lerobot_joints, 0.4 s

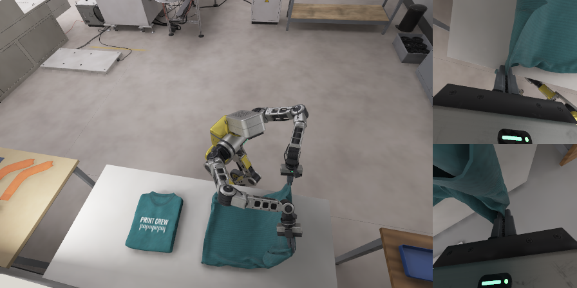R joints 118 38 -121 79 -119 74 -67, 644 -364 221, 58 -54 -60, 80 48 34, 3. L joints 122 11 -104 87 -67 68 14, 462 -60 221, 25 -25 -94, -85 -51 -9, 3. Torso joints 320. Base. Camera 554 -712 1391, -42 42 -81, 76 64 -6
{"right_j1.pos": 117.9, "right_j2.pos": 37.9, "right_j3.pos": -121.4, "right_j4.pos": 78.6, "right_j5.pos": -119.4, "right_j6.pos": 73.9, "right_j7.pos": -66.5, "right_grip.pos": 2, "left_j1.pos": 122.3, "left_j2.pos": 10.7, "left_j3.pos": -103.6, "left_j4.pos": 87.1, "left_j5.pos": -67.5, "left_j6.pos": 67.5, "left_j7.pos": 13.6, "left_grip.pos": 2, "t1.pos": 320.3, "forward.pos": 0.0, "left.pos": 0.0, "turn_left.pos": 0.0}

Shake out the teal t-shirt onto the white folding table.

{"right_j1.pos": 120.1, "right_j2.pos": 44.2, "right_j3.pos": -122.9, "right_j4.pos": 83.0, "right_j5.pos": -121.2, "right_j6.pos": 76.2, "right_j7.pos": -65.8, "right_grip.pos": 1, "left_j1.pos": 121.1, "left_j2.pos": 6.0, "left_j3.pos": -101.9, "left_j4.pos": 83.0, "left_j5.pos": -67.3, "left_j6.pos": 67.7, "left_j7.pos": 11.0, "left_grip.pos": 0, "t1.pos": 320.3, "forward.pos": 0.0, "left.pos": 0.0, "turn_left.pos": 3.3}
